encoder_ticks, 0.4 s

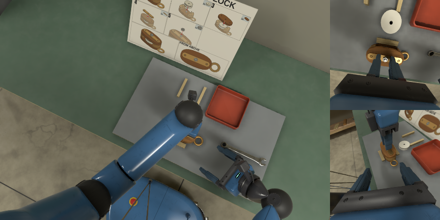R joints 5 -13 100 53 -80 93, 394 -68 119, 21 77 -60, 97 -26 0, 80. L joints -22 7 88 0 -95 -158, 449 63 81, 0 0 -100, 0 -100 0, 26. Torso joints 845. Base. Camera 279 55 950, 23 10 -97, 44 -90 1
2107,1897,3187,2653,1137,3111,80,1793,2126,3050,2049,965,255,26,845,0,0,2048

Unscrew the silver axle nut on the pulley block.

2107,1897,3187,2653,1137,3111,80,1794,2126,3045,2049,972,255,26,845,0,0,2048
